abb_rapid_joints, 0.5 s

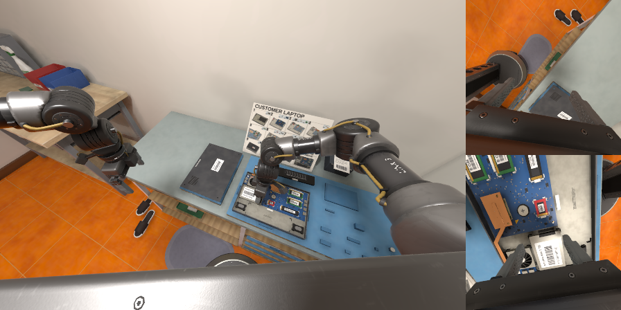R joints 74 20 -109 100 -68 -19 103, 439 -150 892, 0 0 -100, -91 42 0, 75. L joints 106 51 -115 121 -74 2 69, 440 339 1090, 0 0 -100, 100 0 0, 110. Torso joints 892. Base. Camera 126 -6 1582, 62 -3 -78, -5 -100 0
T_ROB_R: MoveAbsJ [73.8,20.2,-108.9,99.5,-68.1,-19.1,103.1], vmax, fine, tool0;
T_ROB_R: g_MoveTo 75.2;
T_ROB_L: MoveAbsJ [105.8,50.8,-114.7,121.3,-74.4,2.1,68.7], vmax, fine, tool0;
T_ROB_L: g_MoveTo 110.0;
Set_torso [892.3];
Set_base [0.0,0.0,0.0];

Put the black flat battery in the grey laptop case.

T_ROB_R: MoveAbsJ [76.8,27.7,-109.1,98.2,-66.2,-14.2,92.7], vmax, fine, tool0;
T_ROB_R: g_MoveTo 72.2;
T_ROB_L: MoveAbsJ [106.0,50.8,-114.6,121.4,-74.5,2.3,68.8], vmax, fine, tool0;
Set_torso [890.8];
Set_base [-0.1,-0.1,0.0];
